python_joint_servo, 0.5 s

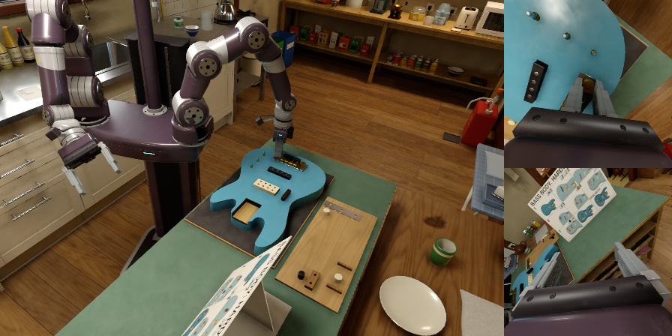R joints -18 -10 45 124 -50 -45 -136, 377 43 1090, 48 72 -49, 64 -68 -37, 94. L joints 121 18 35 103 0 25 -32, -117 480 936, 1 -1 -100, -100 1 -1, 23. Torso joints 747. Base. Camera 965 549 1684, -78 -12 -61, -20 98 6
right.servo_j([-0.319, -0.182, 0.778, 2.167, -0.867, -0.781, -2.371])
right.gripper.move(0.094)
left.servo_j([2.115, 0.311, 0.605, 1.790, 0.000, 0.445, -0.554])
left.gripper.move(0.023)
torso.move(0.747)
base.move(0.000, 0.000, 0.000)

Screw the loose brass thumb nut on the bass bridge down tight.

left.servo_j([2.114, 0.311, 0.604, 1.790, 0.000, 0.446, -0.563])
left.gripper.move(0.038)
